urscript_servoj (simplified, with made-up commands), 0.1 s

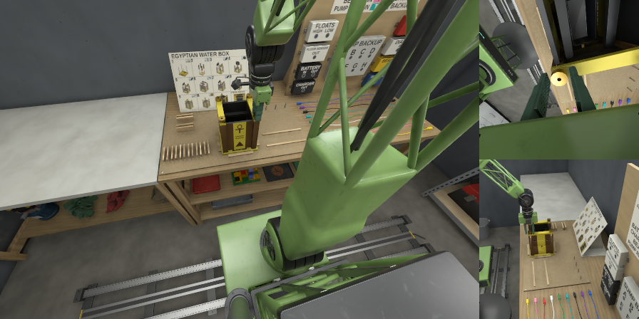R joints 2 4 135 0 41 -88, 486 -13 193, 0 0 -100, 100 -7 0, 35. Torso joints 546. Camera 11 177 599, 57 -15 -81, -25 -97 0
servoj([0.0323, 0.0643, 2.3649, 0.0034, 0.7136, -1.5389])
rq_move(169)
set_torso([0.546])

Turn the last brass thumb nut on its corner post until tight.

servoj([0.0316, 0.0644, 2.3647, 0.0022, 0.7143, -1.8862])
